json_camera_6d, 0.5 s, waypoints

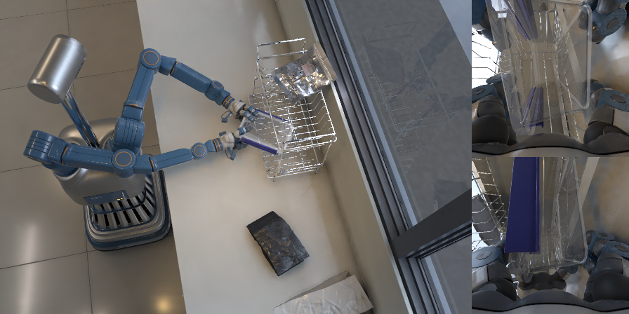R 37 -92 1997, 91 -32 28, -13 43 89, 83, tips 0 -53 116, 15 53 118, -15 53 118. L 67 -160 2027, 76 64 -13, -11 33 94, 86, tips 0 54 116, 15 -54 117, -15 -54 117. Camera 1870, 3 -40 -92
{"right": {"position": [0.037, -0.092, 1.997], "rotation": [0.403, 0.845, -0.350, -0.128, 0.431, 0.893], "gripper": 0.083, "thumb": [0.000, -0.053, 0.116], "index": [0.015, 0.053, 0.118], "middle": [-0.015, 0.053, 0.118]}, "left": {"position": [0.067, -0.160, 2.027], "rotation": [-0.645, 0.693, -0.323, -0.114, 0.331, 0.937], "gripper": 0.086, "thumb": [0.000, 0.054, 0.116], "index": [0.015, -0.054, 0.117], "middle": [-0.015, -0.054, 0.117]}}

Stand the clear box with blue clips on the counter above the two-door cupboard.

{"right": {"position": [0.037, -0.092, 1.997], "rotation": [0.403, 0.845, -0.351, -0.128, 0.431, 0.893], "gripper": 0.064, "thumb": [0.000, -0.035, 0.115], "index": [0.015, 0.037, 0.116], "middle": [-0.015, 0.037, 0.116]}, "left": {"position": [0.067, -0.161, 2.026], "rotation": [-0.646, 0.692, -0.322, -0.113, 0.330, 0.937], "gripper": 0.063, "thumb": [0.000, 0.033, 0.114], "index": [0.015, -0.036, 0.117], "middle": [-0.015, -0.036, 0.116]}}
